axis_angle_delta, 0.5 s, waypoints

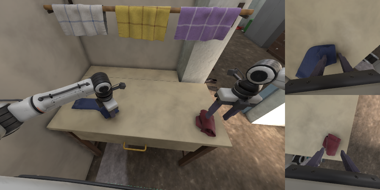R 444 -320 888, 0 1 -100, 0 -100 -1, 71. L 461 225 814, 12 13 -98, -69 -71 -17, 51. Base. Head 6 49. Camera 148 8 1340, 66 7 -75, 10 -100 0

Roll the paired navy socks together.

right position: 0.0 0.1 0.0; rotation: -0.86 -0.30 -0.41 0.6
left position: 0.2 0.2 -0.8; rotation: -0.76 -0.65 -0.09 0.2
base: 0.0 0.0 0.0
